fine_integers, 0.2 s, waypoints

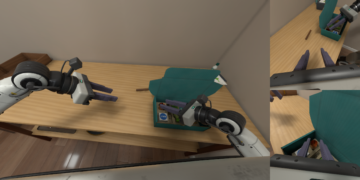R 401 -195 66, 65 48 -58, 58 -82 -3, 40. L 416 87 161, 28 -61 -74, -88 -47 5, 49. Base. Head -4 50. Camera 147 -5 508, 64 -5 -77, -7 -100 0
40102,-19474,6633,-24429,-7510,-12338,3992,41600,8696,16093,22414,-13192,8288,4943,0,0,0,-711,8720

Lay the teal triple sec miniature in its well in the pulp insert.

38192,-23070,8292,-24537,-6334,-10734,3992,41587,8677,16101,22553,-13209,8237,4943,-10,1,0,-714,8720
